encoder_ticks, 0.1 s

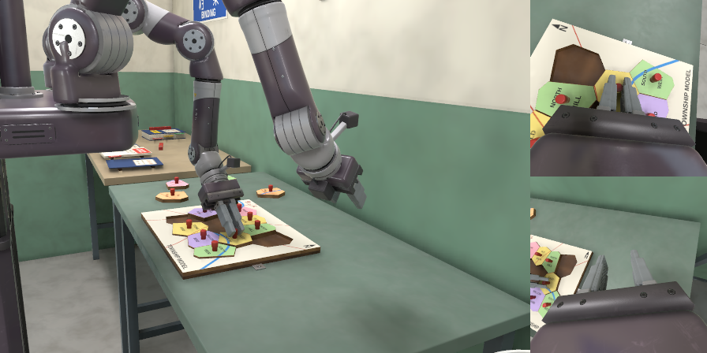R joints 45 24 63 71 91 46 28, 470 -366 191, 70 33 -64, 43 -90 0, 42. L joints -23 61 38 85 123 48 -5, 363 -92 46, 9 -72 -69, -99 -12 0, 13. Torso joints 835. Base. Camera -36 -1005 431, 45 86 -25, 89 -46 2
2555,2324,2770,2857,3089,2575,2367,42,1785,2746,2481,3010,3452,2597,1995,13,835,0,0,2048

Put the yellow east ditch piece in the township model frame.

2555,2324,2770,2857,3089,2575,2367,42,1784,2753,2481,3003,3455,2597,1993,0,835,0,0,2048
